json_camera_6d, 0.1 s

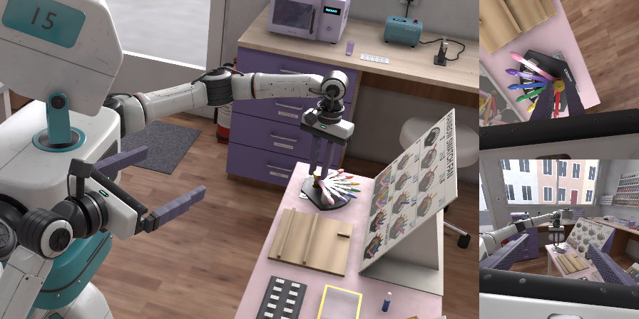R -123 24 1088, 61 -31 73, 76 49 -42, 128. L 211 34 1683, -9 84 53, -83 -36 43, 23. Base. Camera 963, 9 -84 -53
{"right": {"position": [-0.123, 0.024, 1.088], "rotation": [0.228, -0.812, -0.538, 0.762, 0.493, -0.419], "gripper": 0.128}, "left": {"position": [0.211, 0.034, 1.683], "rotation": [-0.552, 0.405, -0.729, -0.829, -0.361, 0.427], "gripper": 0.023}, "base": [0.000, 0.000, 0.000]}

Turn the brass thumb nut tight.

{"right": {"position": [-0.123, 0.024, 1.088], "rotation": [0.228, -0.811, -0.538, 0.762, 0.493, -0.419], "gripper": 0.128}, "left": {"position": [0.212, 0.035, 1.683], "rotation": [-0.603, 0.381, -0.701, -0.793, -0.386, 0.472], "gripper": 0.000}, "base": [0.000, 0.000, 0.000]}
